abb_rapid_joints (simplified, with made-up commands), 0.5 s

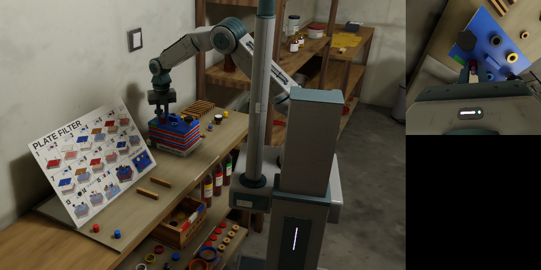R joints -83 41 -15 84 13 56 35, 233 561 152, 0 1 -100, 48 -88 -1, 17. Torso joints 528. Base. Camera -1087 78 833, 85 20 -48, 23 -97 0
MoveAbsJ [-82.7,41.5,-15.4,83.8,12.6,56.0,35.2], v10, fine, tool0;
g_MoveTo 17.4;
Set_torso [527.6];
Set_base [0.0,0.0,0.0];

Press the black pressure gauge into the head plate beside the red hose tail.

MoveAbsJ [-82.8,41.5,-15.4,83.9,12.5,56.0,35.5], v10, fine, tool0;
g_MoveTo 32.4;
